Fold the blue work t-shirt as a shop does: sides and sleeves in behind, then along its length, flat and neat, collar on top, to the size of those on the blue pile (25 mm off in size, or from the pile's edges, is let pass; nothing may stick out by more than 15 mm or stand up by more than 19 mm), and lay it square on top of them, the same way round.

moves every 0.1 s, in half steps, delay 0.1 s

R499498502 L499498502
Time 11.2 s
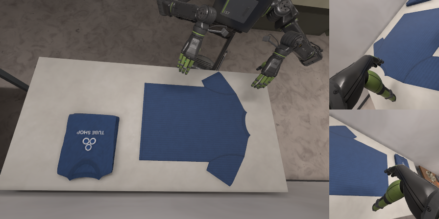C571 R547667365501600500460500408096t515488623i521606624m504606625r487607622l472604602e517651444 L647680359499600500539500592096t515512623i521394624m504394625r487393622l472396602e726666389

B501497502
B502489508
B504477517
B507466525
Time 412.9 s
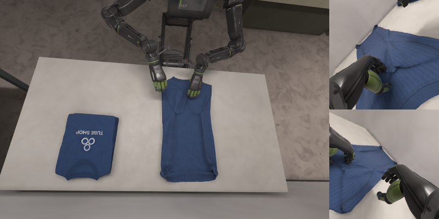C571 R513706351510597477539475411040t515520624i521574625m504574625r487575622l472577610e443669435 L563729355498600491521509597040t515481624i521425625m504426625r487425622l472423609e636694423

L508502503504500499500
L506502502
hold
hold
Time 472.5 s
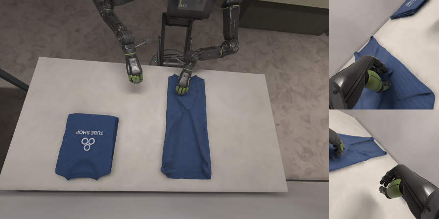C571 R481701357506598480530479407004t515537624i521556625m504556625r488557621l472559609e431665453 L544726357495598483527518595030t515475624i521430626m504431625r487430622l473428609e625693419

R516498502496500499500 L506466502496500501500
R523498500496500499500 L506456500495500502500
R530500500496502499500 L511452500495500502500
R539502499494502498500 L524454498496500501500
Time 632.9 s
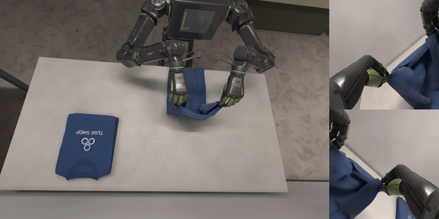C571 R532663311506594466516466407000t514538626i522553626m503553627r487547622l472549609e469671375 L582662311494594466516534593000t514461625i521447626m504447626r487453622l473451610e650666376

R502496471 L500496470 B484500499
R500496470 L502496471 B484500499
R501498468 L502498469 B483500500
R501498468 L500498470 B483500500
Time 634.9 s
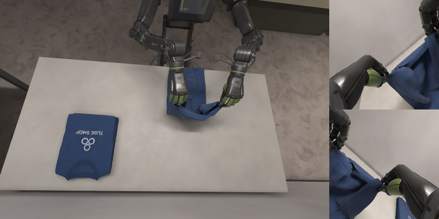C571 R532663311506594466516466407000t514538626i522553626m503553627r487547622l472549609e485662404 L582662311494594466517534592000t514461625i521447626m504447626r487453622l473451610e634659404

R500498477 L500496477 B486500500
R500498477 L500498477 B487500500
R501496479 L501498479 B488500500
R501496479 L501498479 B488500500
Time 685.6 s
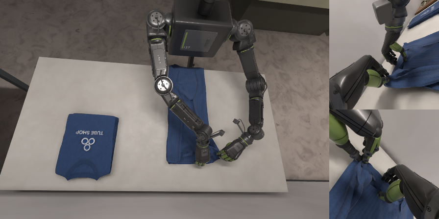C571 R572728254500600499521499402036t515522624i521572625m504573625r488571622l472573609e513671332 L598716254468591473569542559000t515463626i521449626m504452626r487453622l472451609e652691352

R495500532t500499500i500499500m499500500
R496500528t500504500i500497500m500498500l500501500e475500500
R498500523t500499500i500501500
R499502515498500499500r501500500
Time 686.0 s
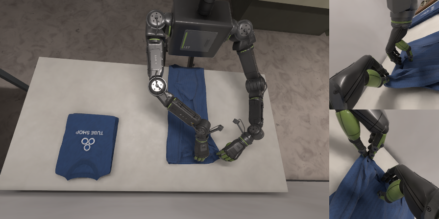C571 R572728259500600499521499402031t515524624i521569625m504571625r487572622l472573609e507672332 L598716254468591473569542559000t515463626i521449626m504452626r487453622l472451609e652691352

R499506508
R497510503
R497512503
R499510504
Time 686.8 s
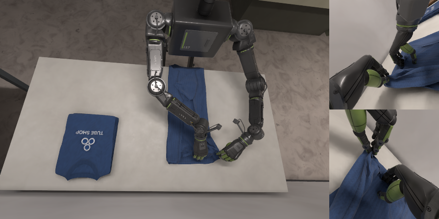C571 R572733260500600497521497402033t515522624i521571625m504571625r488572622l472573609e507675333 L598716254468591473569542559000t515463626i521449626m504452626r487453622l472451609e652691352

R497502503
R497502501
Rt499500500
hold
hold
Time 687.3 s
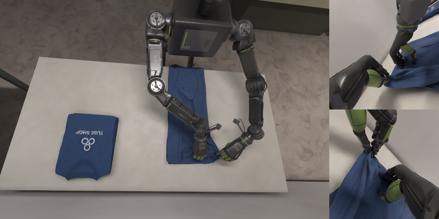C571 R572733260501600497521497402033t515523625i521571625m504571625r488572622l472573609e507675333 L598716254468591473569542559000t515463626i521449626m504452626r487453622l472451609e652691352

hold
hold
hold
hold
Rt499501501
hold
hold
R497504503
hold
Rt500501499
Rt500500499
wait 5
R497502501t500499500i500502500m500501500r500501500l500502500
R498502499t500485500i500515500m500513500r500512500l500514500
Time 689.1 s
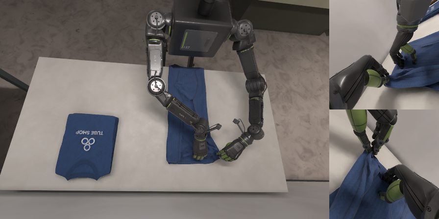C571 R572733260501600497521497402033t515523624i521571625m504571625r488572622l472574609e507675333 L598716254468591473569542559000t515463626i521449626m504452626r487453622l472451609e652691352

R499502497t500469499i500526500m500525500r500522500l500523497
R499502497t501462497i500524500m500523501r500520501l500523495
R499504497502500501500t501467495m500517500r500516499
R499502497t501481494i500506499r500511499
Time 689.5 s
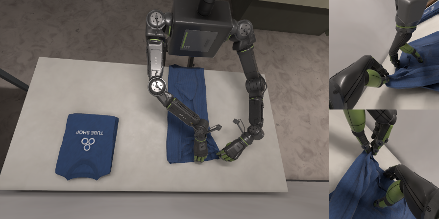C571 R572733259500600498521498402096t515486622i521599626m504597626r488595622l472599605e508675333 L598716254468591473569542559000t515463626i521449626m504452626r487453622l472451609e652691352

R501498496t501492497i500503500m500505499r500507499
R499498496t500506502m500503499
R499498496t499512504
R499498496503500499500t499513505m500502500
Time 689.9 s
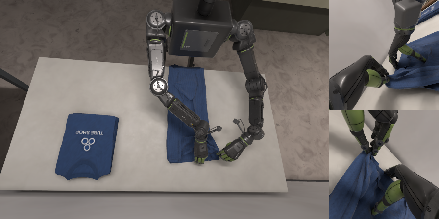C571 R572733257500600498521498402096t515485622i521602626m504602625r488602621l472599605e510675333 L598716254468591473569542559000t515463626i521449626m504452626r487453622l472451609e652691352

R501498498t499510503m500501500
R499498497t500508503m500500501
R499500496t500506502m500499500
R499500496
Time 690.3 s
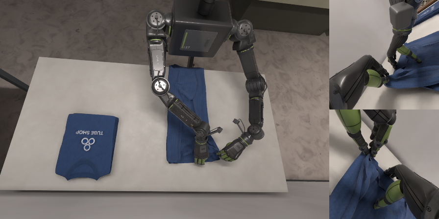C571 R573733256500600499521499402094t515493624i521602626m504602625r488602621l472599605e512674333 L598716254468591473569542559000t515463626i521449626m504452626r487453622l472451609e652691352

R499500496i500502499m500501500r500496500l500499501
R499500496500500500500t501506501i500499500m500499500
R499500496t501509502i500498501
R499502496
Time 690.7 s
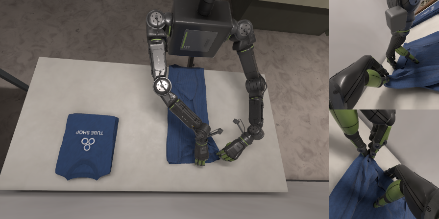C571 R573733255500600500521500402088t515496625i521598627m504601625r488598621l472598606e514674333 L598716254468591473569542559000t515463626i521449626m504452626r487453622l472451609e652691352

R499502496t500506501m500499500r500499500
R498502495500500500500t500504501
R499502496t500502500i500501500l500499500
R499502496t500501500
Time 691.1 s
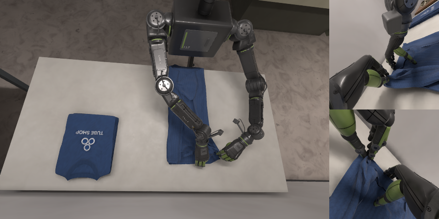C571 R574733254500600501522501402088t515497625i521600626m504600625r488597621l472598606e517673333 L598716254468591473569542559000t515463626i521449626m504452626r487453622l472451609e652691352

R498502495t500500499i500502499m500501500
hold
Rt500501500r500499500
Rl500500501
Ri500503499r500499500
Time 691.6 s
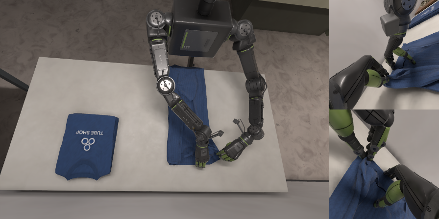C571 R574733253500600500522500402089t514495624i521598627m504600625r488597621l472597606e518673334 L598716254468591473569542559000t515463626i521449626m504452626r487453622l472451609e652691352

hold
Rt501501500
R497500503t501503500m500499500
R497496503t501507501i499500500m500498500 L501498504497500501500
R497490503497498501500t500509501i500499500 L504498506497502501500
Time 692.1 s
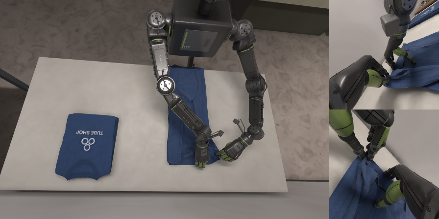C571 R574733253500600500522500402088t515496624i521598627m504600625r488596621l472597606e518673334 L598716254468591473569542559000t515463626i521449626m504452626r487453622l472451609e652691352

R497484503496496501500t500508501i500499500m500497500r500499500l500499501 L508498507499502502500
R497478503494496498500t500506501r500498500 L508498507499502504500
R496476505494496498500i500501499m500498500r500498500l500498501 L507498509497502503500
R496476505494494498500t500502500i500502499m500498500r500498500 L508498507497502503500
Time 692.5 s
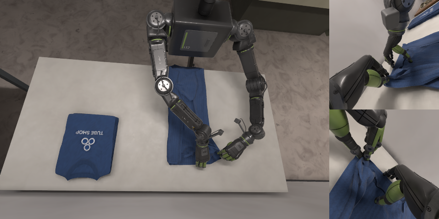C571 R573730253501600497524497403075t515505626i521593628m504597625r488595621l473595607e514672333 L600717255465589472569545557000t515463626i521449626m504452626r487453622l472451609e653692354

R496478505494494498500t500503498i500501497m500489500r500489500l500491502 L508498507497502503500
R496478505494494498500t500503498i500501497m500488500r500487500l500489502 L506500506497502501500
R494478506492488497500t500506499i500498497m500488500r500488500 L504500506497502501500
R495480507489482494500t500504500i500492499m500489500r500495500l500495500 L504498506
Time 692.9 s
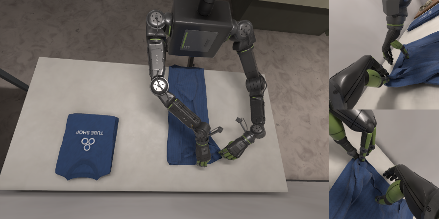C571 R573725253502600492529492405065t515509624i521591626m504586625r488583621l472585609e508672332 L601717256463588471569547555000t515463626i521449626m504452626r487453622l472451609e654693355

R494486506489484494500t500505500i500488500m500495500r500495500l500495500 L502498505499500502500
R496492505i500488500m500496500
Rt500504500i500495500
Rt500501500i501500500m500499500
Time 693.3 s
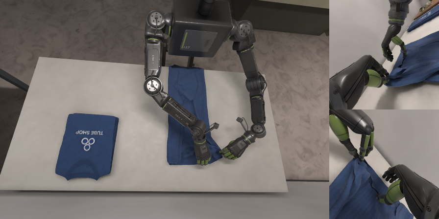C571 R572723253506599487537486408049t515514624i521578625m504578625r488578621l472579609e503673332 L602717257462588470569548554000t515463626i521449626m504452626r487453622l472451609e654693356

Rt500506500i500498500m500498500
Rt499500500i500499500m500499500
Rt500504500i500497500m500498500r500495500l500495500
R503498503500502500500t500504500i500495500m500495500
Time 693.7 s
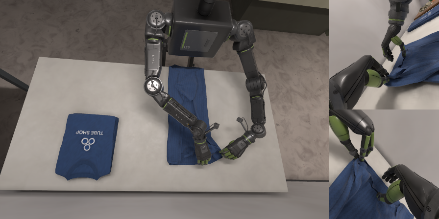C571 R573723253506599487537486408045t515517624i521577625m504576625r488577621l472579609e503673332 L602717257462588470569548555000t515463626i521449626m504452626r487453622l472451609e654693356

R510498501502504501500r500495500l500495500
R515500501504508501500t500504500i500495500m500495500r500495500l500496500
R517500500504510501500t500504500i500495500m500496500e539486497
R517502500506510502500t500504500e540482499
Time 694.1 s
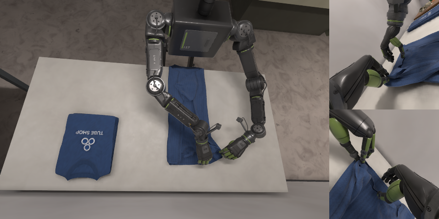C571 R575724253504599489533488406034t515522624i521571625m504571625r488570621l472572609e509671332 L602717257462588470569548554000t515463626i521449626m504452626r487453622l472451609e654693356

R515502501505510504500i500498500m500499500e542486502
R512504502503508503500e539496503
R510508501504506501500t500503500i500498500m500499500e534496506
R506514502504504501500t499500500i500499500e530502506
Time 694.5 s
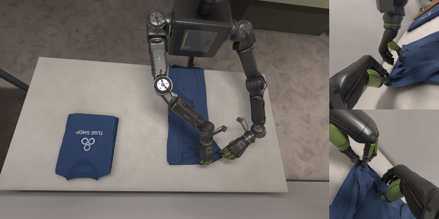C571 R579725253502600492527492404028t515525624i521568625m504569625r488569621l472571609e516669332 L602717257462588470569548555000t515463626i521449626m504452626r487453622l472451609e654693356

R504514501504504501500
R501514503t500499500i500501500
R501512504
R497512503502500501500m500501500
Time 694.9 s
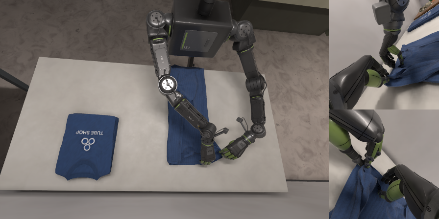C571 R580729253501600495525495403027t515525624i521568625m504568625r488569621l472571609e520671333 L602717257462588470569548555000t515463626i521449626m504452626r487453622l472451609e654694356

R497510501
R499506502
R499506504
hold
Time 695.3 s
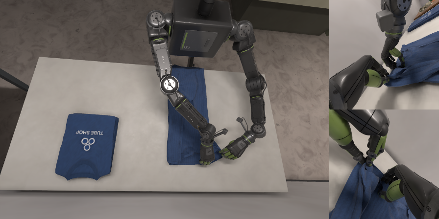C571 R580731253500600496525496403028t515525624i521568625m504569625r488569621l472571609e522671334 L602717257462588470569548555000t515463626i521449626m504452626r487453622l472451609e654694356

R497500503
hold
hold
Rt500503500i500497500m500497500r500497500l500496500
R498496499t500505500i500495500m500495500r500495500l500495500
